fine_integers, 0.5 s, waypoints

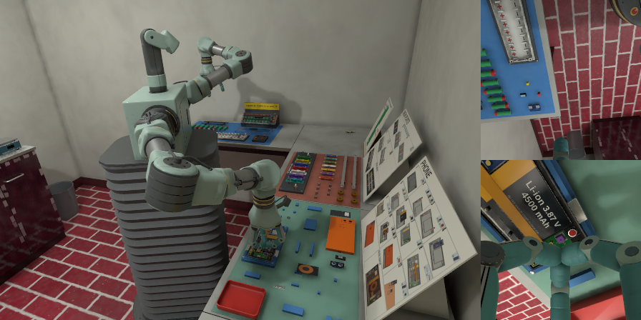R 350 -388 849, 1 0 -100, 10 -100 0, 0, tips 0 -7 133, 6 4 133, -7 3 133. L 164 587 1122, 0 0 -100, 0 -100 0, 142, tips 0 82 147, 71 -41 147, -71 -41 147. Base. Camera 281 -1075 1450, 2 91 -42, 100 -4 -6
35048,-38772,84877,-31368,-1524,-81,0,0,-721,13258,645,385,13323,-681,315,13329,16438,58731,112218,31404,2,-37,14210,0,8201,14657,7110,-4106,14652,-7109,-4104,14653,0,0,0

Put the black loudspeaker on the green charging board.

37287,-39138,84882,-31405,-185,-61,1590,0,-1857,13280,1539,905,13245,-1561,947,13246,16434,58733,112260,31409,0,-27,14210,0,8202,14656,7110,-4106,14652,-7111,-4105,14652,2,15,3
